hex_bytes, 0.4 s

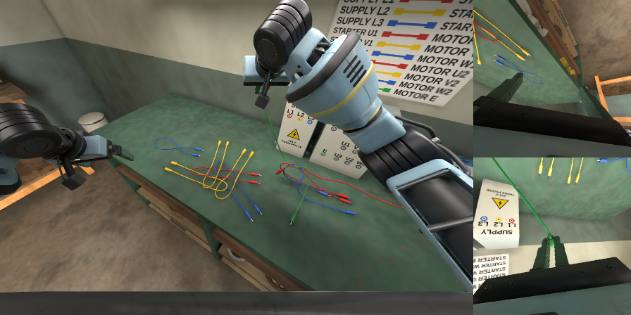R 71 194 470, -1 72 70, -100 -1 -1, 10. L -380 340 319, -10 86 49, -98 0 -21, 110. Base. Head 0 46. Camera 1348, 0 72 70, 100 0 0

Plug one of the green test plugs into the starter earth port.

73E8266D07907617B1FFF800800800800800800000800800800800800
